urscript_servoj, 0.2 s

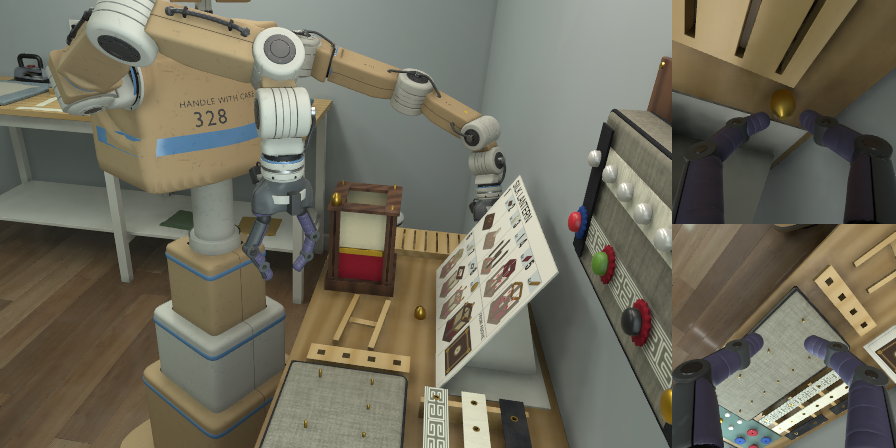R joints 120 13 -131 72 -67 38 73, 481 -236 251, -1 0 -100, 29 96 0, 36, tips 0 -26 146, 0 26 146. L joints 74 35 -98 37 -48 15 -22, 561 405 34, 33 -20 -92, 50 86 0, 25, tips 0 22 145, 0 -20 145. Torso joints 598. Base. Camera 988 -739 668, -57 70 -43, 77 64 3
servoj([2.0987, 0.2276, -2.2880, 1.2572, -1.1668, 0.6598, 1.2696]) # right
rq_move(183) # right
set_thumb([0.000, -0.026, 0.146]) # right
set_index([0.000, 0.026, 0.146]) # right
servoj([1.2961, 0.6107, -1.7102, 0.6504, -0.8332, 0.2593, -0.3887]) # left
rq_move(204) # left
set_thumb([0.000, 0.022, 0.145]) # left
set_index([0.000, -0.020, 0.145]) # left
set_torso([0.598])
set_base([0.000, 0.000, 0.0000])

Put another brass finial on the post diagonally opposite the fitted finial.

set_thumb([0.000, -0.027, 0.146]) # right
servoj([1.2637, 0.5907, -1.7101, 0.6173, -0.7961, 0.2561, -0.3885]) # left
rq_move(217) # left
set_thumb([0.000, 0.020, 0.147]) # left
set_index([0.000, -0.019, 0.147]) # left
